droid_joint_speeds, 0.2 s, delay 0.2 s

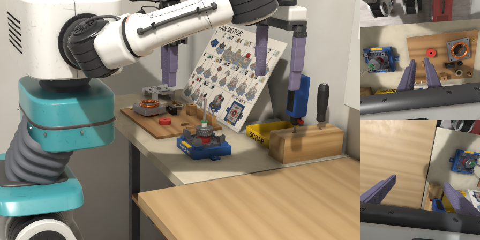R joints 119 41 -102 90 -69 98 -132, 480 -225 257, 0 0 -100, 0 100 0, 128. L joints 101 49 -91 118 -80 92 -106, 391 186 156, 0 -1 -100, -8 100 -1, 23. Torso joints 329. Base. Camera -267 -1302 575, 40 86 -31, 91 -42 2

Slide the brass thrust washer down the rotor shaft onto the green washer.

[0.00, 0.00, 0.00, 0.00, 0.00, 0.00, 0.00, 0.00, -0.17, 0.71, -0.04, 0.11, -0.19, -0.05, -0.53, 0.82, 0.000, 0.000, 0.000, 0.00]
